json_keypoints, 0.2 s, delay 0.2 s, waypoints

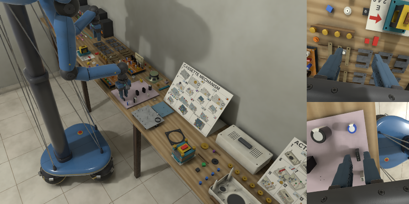R 333 -253 41, 0 0 -100, -100 -2 0, 25. L 446 369 181, 0 0 -100, 0 100 0, 60. Base. Camera -253 -1360 1068, 46 60 -65, 82 -58 4
{"right": {"points": [333.9, -253.5, 161.4, 355.8, -252.9, 41.3, 311.2, -253.8, 41.5]}, "left": {"points": [446.0, 369.3, 300.6, 445.7, 409.0, 180.6, 445.4, 329.5, 180.6]}, "base": [0.0, 0.0, 0.000]}

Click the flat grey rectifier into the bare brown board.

{"right": {"points": [333.7, -253.5, 138.9, 356.1, -253.0, 18.9, 311.5, -253.5, 18.9]}, "left": {"points": [445.6, 368.8, 300.2, 445.5, 408.6, 180.2, 444.8, 329.0, 180.2]}, "base": [0.0, -0.3, 0.000]}
